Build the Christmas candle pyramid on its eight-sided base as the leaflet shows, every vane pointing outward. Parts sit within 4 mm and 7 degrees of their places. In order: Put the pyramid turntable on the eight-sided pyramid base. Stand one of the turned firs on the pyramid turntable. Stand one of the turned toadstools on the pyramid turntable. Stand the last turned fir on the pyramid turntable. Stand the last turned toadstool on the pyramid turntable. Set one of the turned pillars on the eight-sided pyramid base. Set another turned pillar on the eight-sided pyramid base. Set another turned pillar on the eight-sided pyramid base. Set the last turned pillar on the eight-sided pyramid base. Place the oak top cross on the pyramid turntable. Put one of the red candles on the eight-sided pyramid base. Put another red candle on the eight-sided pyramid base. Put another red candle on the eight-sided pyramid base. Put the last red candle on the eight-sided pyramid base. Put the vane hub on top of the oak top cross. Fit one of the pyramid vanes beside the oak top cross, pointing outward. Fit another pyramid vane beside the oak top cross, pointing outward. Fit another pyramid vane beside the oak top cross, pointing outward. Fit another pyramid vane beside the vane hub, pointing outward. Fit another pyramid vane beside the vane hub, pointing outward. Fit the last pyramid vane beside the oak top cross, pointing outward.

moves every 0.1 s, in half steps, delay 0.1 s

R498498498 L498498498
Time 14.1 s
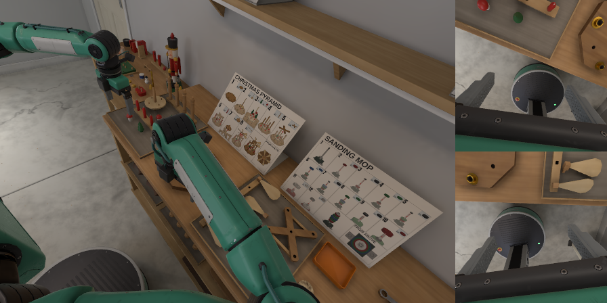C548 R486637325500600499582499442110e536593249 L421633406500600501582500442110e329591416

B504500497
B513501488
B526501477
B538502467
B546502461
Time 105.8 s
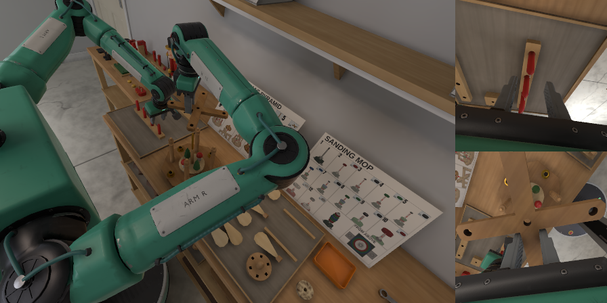C548 R486614385500600500487500401025e535572306 L446666429477594525426499433042e381577449

R488580505
R492578502
R496562500
R498544498
R500522496
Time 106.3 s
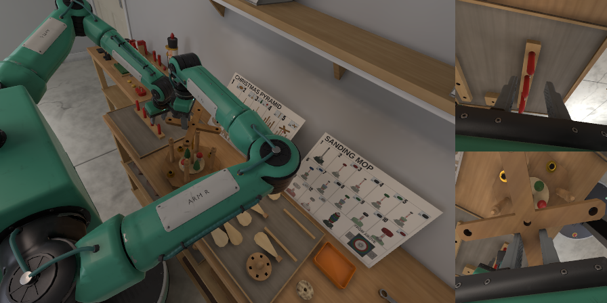C548 R483633387500600501487501401025e536582310 L446666429477594525426499433042e381577449

R500506496
hold
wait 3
R502496494 L502498494
hold
hold
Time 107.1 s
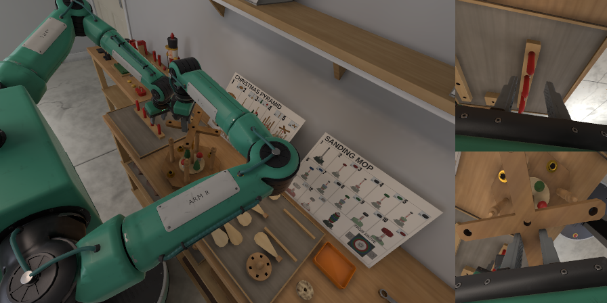C548 R483635387500600501487501401025e536583310 L447666428477594525426499433042e381577449

hold
hold
R498506496
R496512494
R496514494500502498500
R498514494
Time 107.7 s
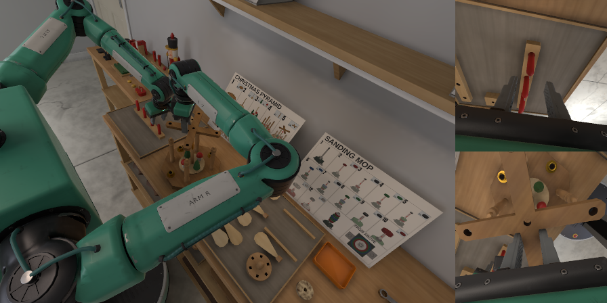C548 R483637386500600501487501401025e537584310 L447666428477594525426499433042e381577449

R498518496
R498522496
R500526496
R500530496
R500530498
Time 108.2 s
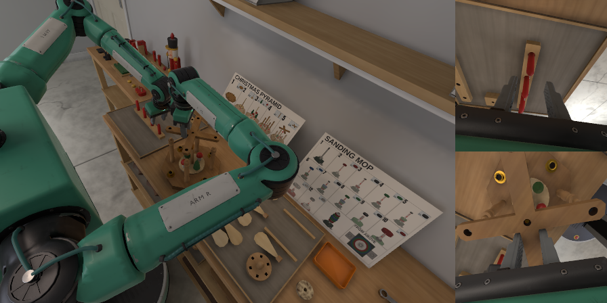C548 R483643386501600501486501401025e537587311 L447666428477594525426499433042e381577449

R500530498500500500500
R500532498
R498532496
R498526496
R498522498
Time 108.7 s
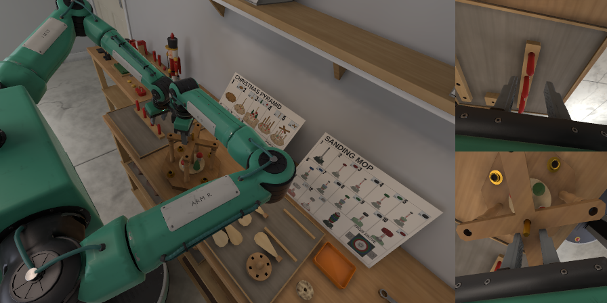C548 R483652386501600500486500401025e538592311 L447666428477594525426499433042e381577449

R500512498
hold
R500500496
hold
R500500498500500500515 L500500498
L500512500
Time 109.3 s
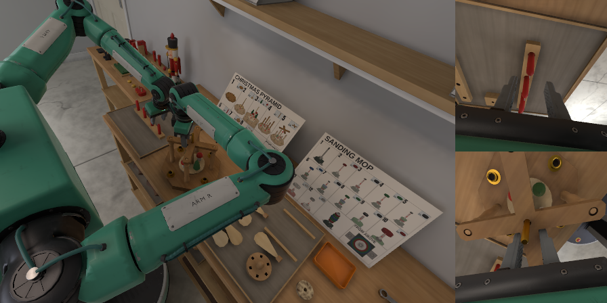C548 R483655386501600500486500401025e538593311 L447666428477594525426499433042e381577449

R500498496 L500526502502500498500
R500484496 L498540504
R500466496 L496544504
R500444496 L496540502
R502430492500500500510e499458490 L496530502
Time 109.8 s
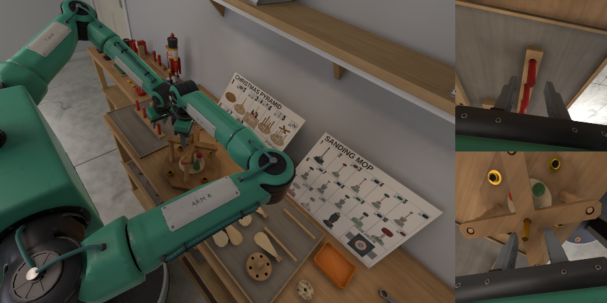C548 R483652386501600500486500401040e538592311 L446674430477594526426500433042e383582450

R515426479 L496516500
R526432465500498500500 L498504498500500500460
R543458446 L500498496500502500460
R558488431 L502496496500502500463
R564516425498498500500 L502496498500500500500
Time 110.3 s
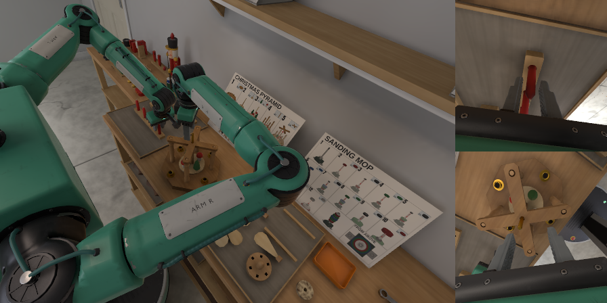C548 R488635379501600500487501401050e541583302 L446679430477594526426500433015e383584450

R562532425 L500498498
R562540425498498500500
R562542423
R564544423e519528409
R562544423498498500500e513524411 L498496498
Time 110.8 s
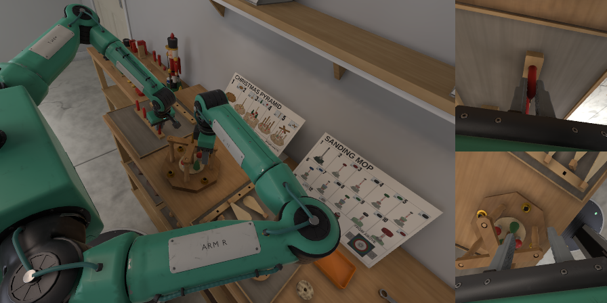C548 R506644359501600499489500401050e550590278 L446679430477594526426500433012e383584450

R562542425e509526408 L498484498
R562540423e503526408 L504470498
R563536421498498498500 L530462500
R561534419 L560462503e549482487
R561530419498498500500 L588466505e573484480
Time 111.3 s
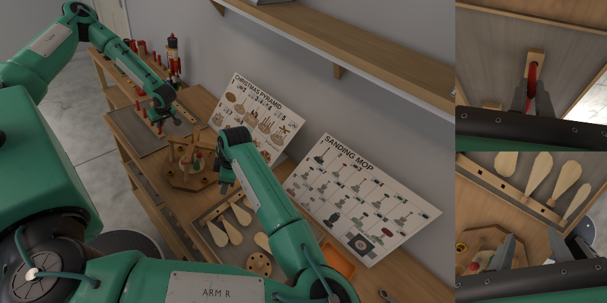C548 R523655339501600498490498400050e552597252 L448674430478594526426500433012e384582450

R561526417498498500500 L602470504e583492477
R557522413498498500500 L608472504e588500473
R555518411498498500500 L606472504e588502469
R553514411498498498500 L604472504e586502465
R553510409498498498500 L604470502
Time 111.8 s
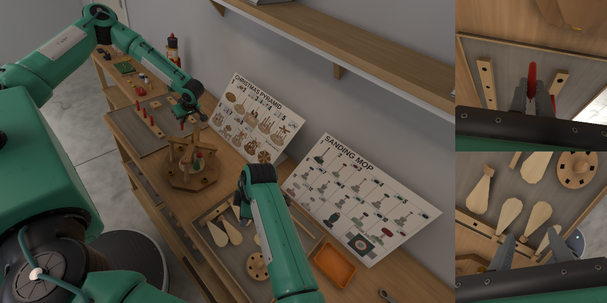C548 R539662316500600497492497400050e546601225 L475666431477594525426500433012e405579443

R553510409498498500500 L603466494
R551514413498498500500 L599462482
R542532426 L590454463
R531546444498498498500 L575448446e571488442
R516546469 L554446429e557478445
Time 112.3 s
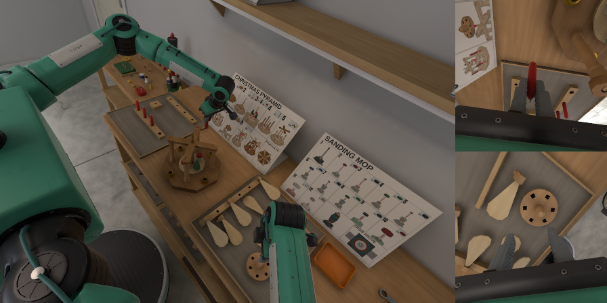C548 R553668293500600496494496400050e535604204 L503656427477594525426499433012e427580431

R505536488 L535444416e543476452
R498518500 L513446407e528474462
L497448404e522472465
L486452401e516470469
L480458399e516472469
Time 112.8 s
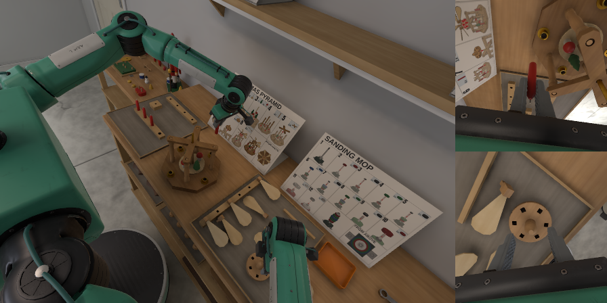C548 R555676289501600496495496400050e533605202 L512642404477594526426500433012e437572419

L478470399e518478469
L479484403e522488467
L481508409e526500469
L481530417e528512472
L484552435e529524478
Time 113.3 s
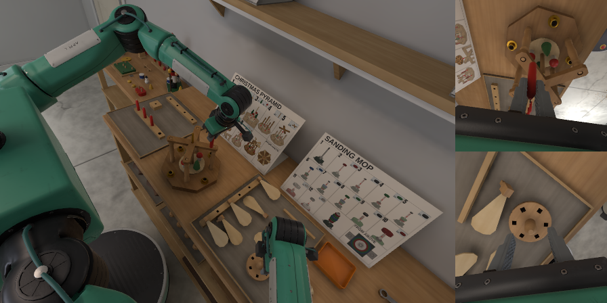C548 R555676289501600496495496400050e534605202 L507637377477594526426500433012e441567411

L487568453e527536485
L492576471e525540489
L493580484e522544493
L494578492e520546495
L496574496e516544497
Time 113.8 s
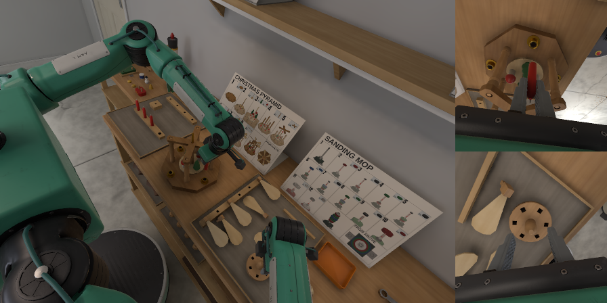C548 R555676289501600496495496400050e534605202 L505655366477594525426500433012e447575408

L498560498e512536497
L498542500
L496522500
hold
hold
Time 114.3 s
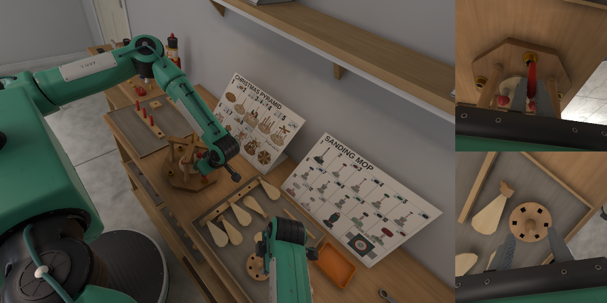C548 R555676289501600496495496400050e534605202 L505669365477594525426500433012e450583407

hold
hold
hold
R496498502 L496498504
hold
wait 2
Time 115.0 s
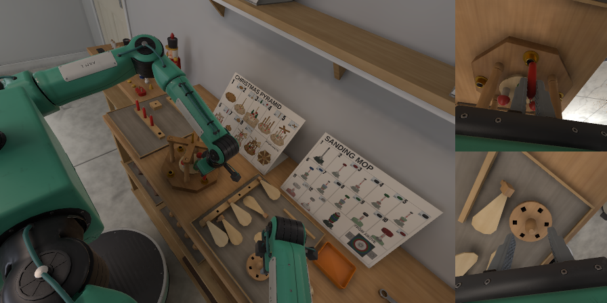C548 R555676289501600496495496400050e534605202 L504669366477594525426500433012e450583407

L500500504
L502504508
L500512506
L498518502498500498500
L496520500
L496516500
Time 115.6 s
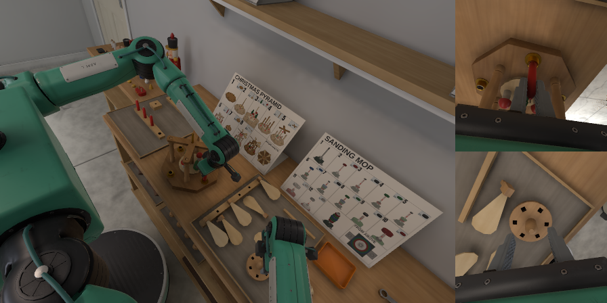C548 R555676289501600496495496400050e534605202 L505672367478594525426500433012e450585408

L498510500
L498502500
hold
R498498502
L498500500500500500515
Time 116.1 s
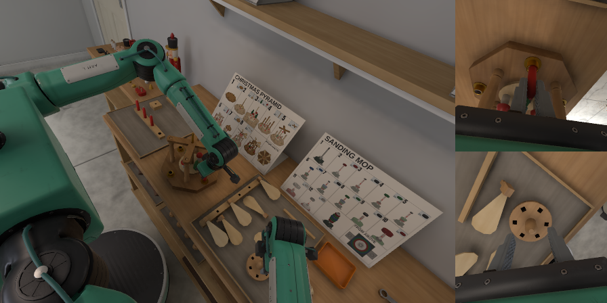C548 R555676289501600496495496400050e534605202 L505674367478594525426500433012e450586408

hold
hold
L496498500
L496494500
L498480498
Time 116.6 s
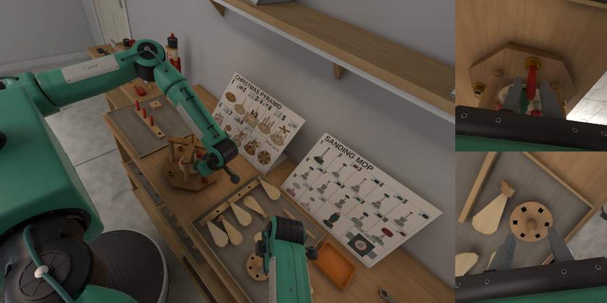C548 R555676290501600496495496400050e534605203 L505675367478594525426500433027e450587408

L502464496
L504444494e499468490
L504428492e497458488
L502418494500498500500
L496416504500496500514
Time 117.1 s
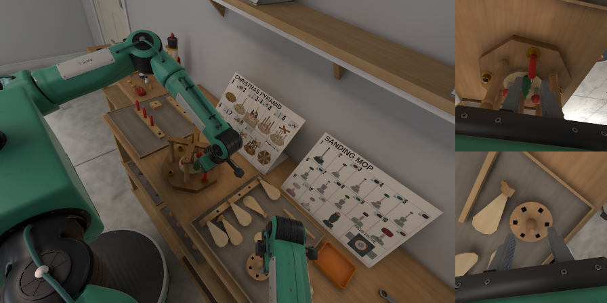C548 R555676290501600496495496400050e534606203 L506661365478594525426500433027e449580407

L481418521500494500500
L466424538500490500500e460456530
L451440559500486500500e447460543
L438456573500484502500e437472557
L429470580500482502500e430482562
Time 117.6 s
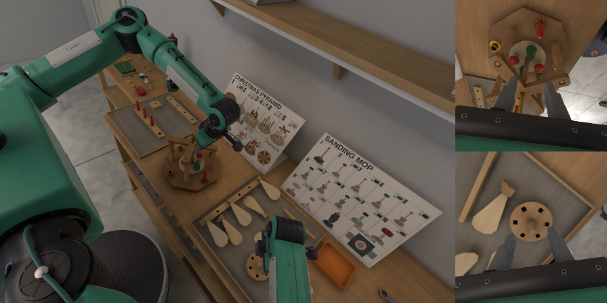C548 R555676290501600496495496400050e534606203 L498642375476594523432500427041e440568414

L427476584500482500500e424484562
L427484584500480500500e421490560
L425488584500478502500e419494556
L425494584500474502500e417500551
L425500584502472500500e415506549
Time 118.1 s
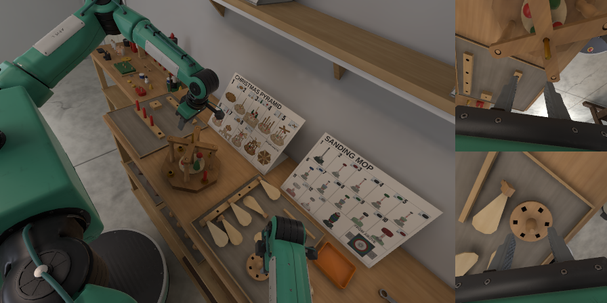C548 R555676290501600496495496400050e534605203 L479637398472594517447500415041e418564431

L423508582502470500500e415512545
L423516582500466502500e418514539
L425524580500464502500e420520536
L428532576500462500500e424526532
L426538574500460500500e422530530
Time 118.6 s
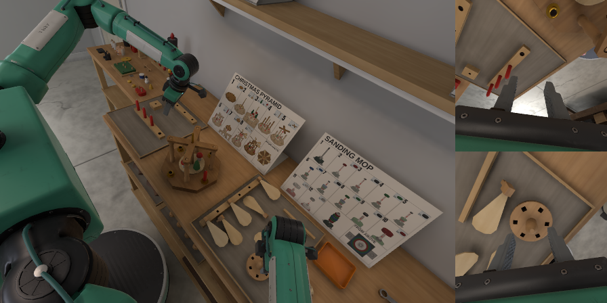C548 R555676290501600496495496400050e534606202 L460642420467594508476500403041e394567443

L426540572500460502500e424534526
L428542572502460502500e427534520
L432546568502460500500e431534516
L443556553500468500500e447534513
L454566537500478500500e467534510
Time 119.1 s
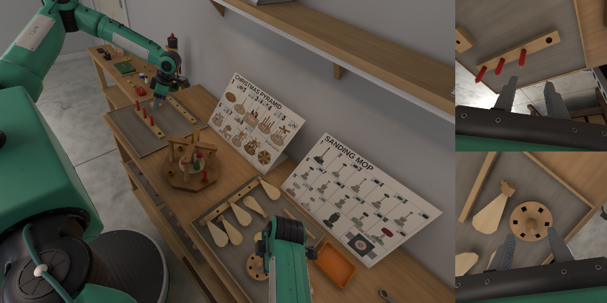C548 R555676290501600496495496400050e534606202 L441654439466594495513500401041e372575449

L469560520500488500500e486530507
L484542505500494500500e492532508
L494520500e500526506
Le504510502
L498498498
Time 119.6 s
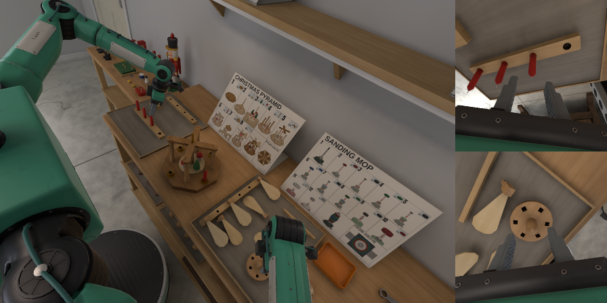C548 R555676290501600496495496400050e534605202 L436666443467594492521499402041e366583451

hold
L498502500
L496514500
L492528498502502500500
L490540495
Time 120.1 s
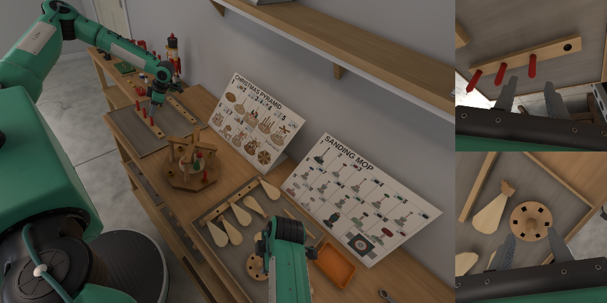C548 R555676290501600496495496400050e534605203 L436668443467594493521500402041e366584451

L488544495e502532506
L490540497e500538506
L492532498e502530504
L494518498
hold
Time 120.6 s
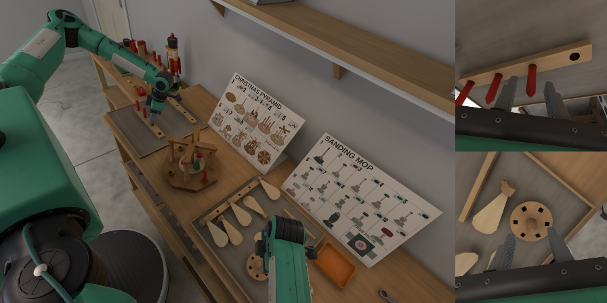C548 R555676290501600496495496400050e534606203 L434678442466594493521500402041e366591453

L498498500
L498498500500500500460
L498498500500500500460
L498498500500500500470
hold
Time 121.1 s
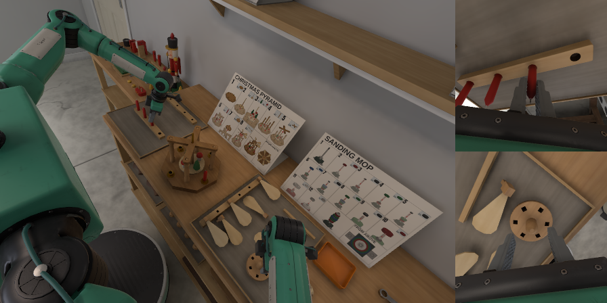C548 R555676290501600496495496400050e534605203 L434679442466594493521500402013e366591453

L498496500
L498484500
L500470498
L504456498
L510448497
L530446494500496500500
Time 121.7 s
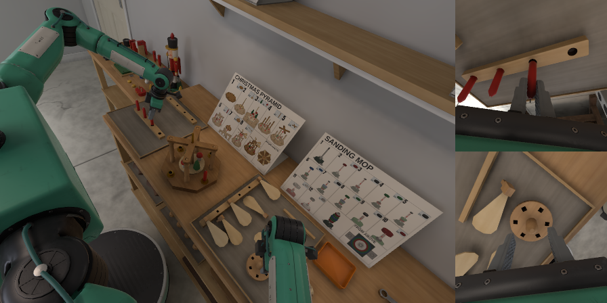C548 R555676290501600496495496400050e534605203 L434673442466594493521501402012e365590452

L555450489500494500500e554474495
L579466484500494500500
L597480481500492500500
L603488480500490500500
L605490480500490498500e603502482
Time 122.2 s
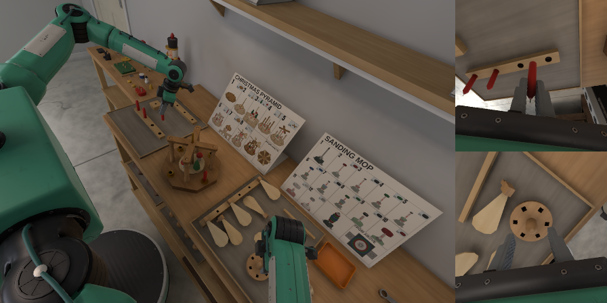C548 R555676290501600496495496400050e534606203 L451662439466594491526500403012e380585451

L603490478500492498500e604502476
L604490476500492498500e602504470
L600494468500490498500e598508465
L597496457502490498500e594512461
L587498443502490498500e588512459
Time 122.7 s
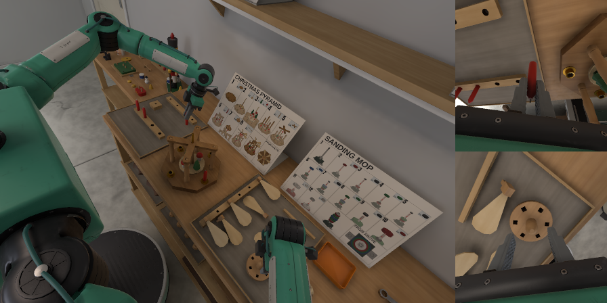C548 R555676290501600496495496400050e534606202 L480660432468594488534500406012e407585444

L578504430500490498500e583512457
L569508420500492498500
L561512415500492498500
L557516413500492498500
L551518421500492500500e561520453
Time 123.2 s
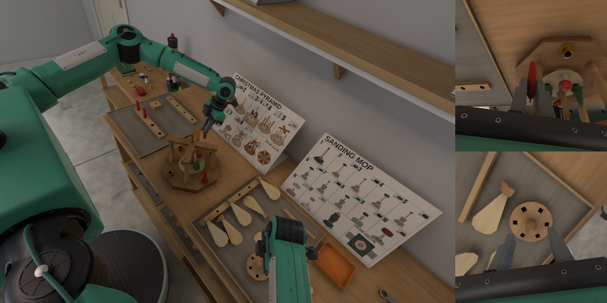C548 R555676289501600496495496400050e534605202 L501662413469594486542500409012e427589433

L533524446e542516464
L513526475500498498500
L500516494
hold
hold
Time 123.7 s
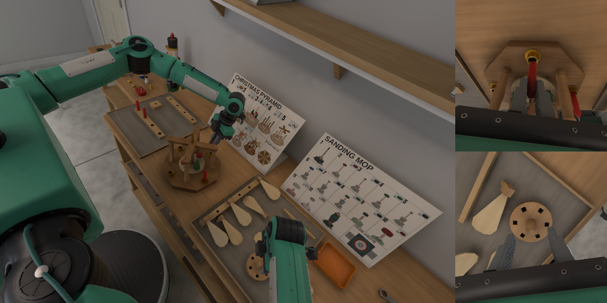C548 R555676289501600496495496400050e534605203 L509668400470594485545500411012e436593426

hold
L496506500498500502500
L494512500
L494514500
L496512500
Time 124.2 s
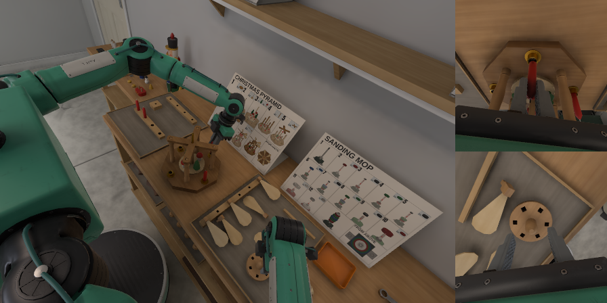C548 R555676289501600496495496400050e534605202 L509669400469594484545499411012e437594426

L496512500
L498514500
L498514500
L498512500
L498506500
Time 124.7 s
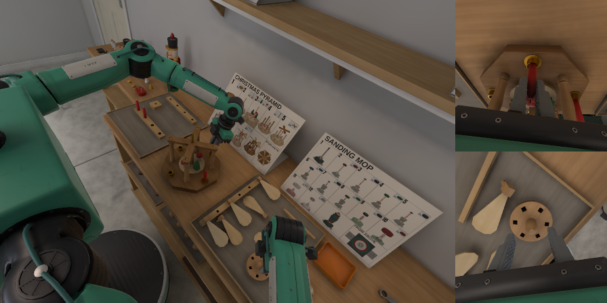C548 R555676290501600496495496400050e534605203 L509673400469594484545500411012e437596426

hold
hold
L496502500500500500515
hold
hold
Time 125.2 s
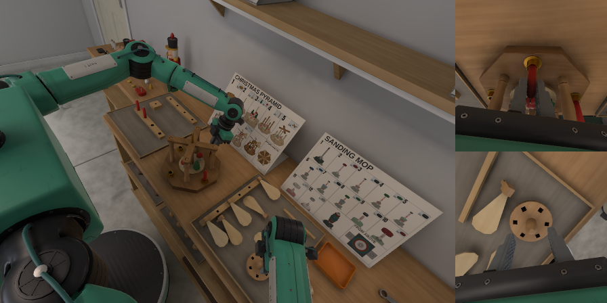C548 R555676290501600496495496400050e534605203 L509674400469594484545500411022e437597426

L498496500
L500488502
L502474502
L504456504e504476492
L506438504
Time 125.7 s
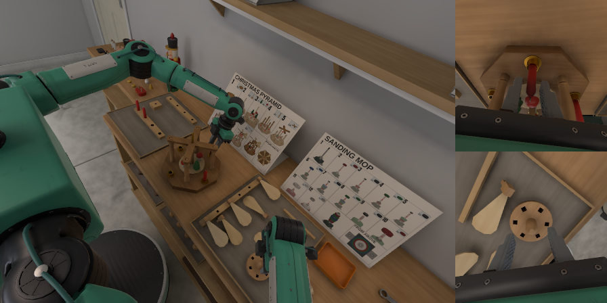C548 R555676290501600496495496400050e534605202 L509672401469594484545500411027e437596426

L499430514500500500514
L486432529
L465444548
L444464565e448474537
L430478578500498500500e437480545
